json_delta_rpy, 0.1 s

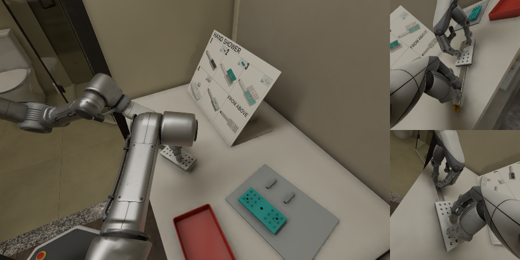R 667 -84 49, -2 -1 -100, 39 92 -2, 40, tips 14 22 134, 26 78 135, 6 78 135, -11 44 68. L 617 48 34, 0 0 -100, -83 55 0, 4, tips 17 -40 135, 25 -61 136, 7 -60 136, -11 -43 71. Base. Camera 521 -482 565, 34 62 -71, 85 -52 -5

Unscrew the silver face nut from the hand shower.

{"right": {"position": {"x": -0.4, "y": 0.3, "z": -0.2}, "rotation": {"roll": 0.1, "pitch": -0.1, "yaw": -11.0}, "ring": {"ring_x": 0.0, "ring_y": -0.4, "ring_z": 1.1}}, "left": {"grip": 0.12, "index": {"index_x": 0.3, "index_y": 1.0, "index_z": -0.9}}}
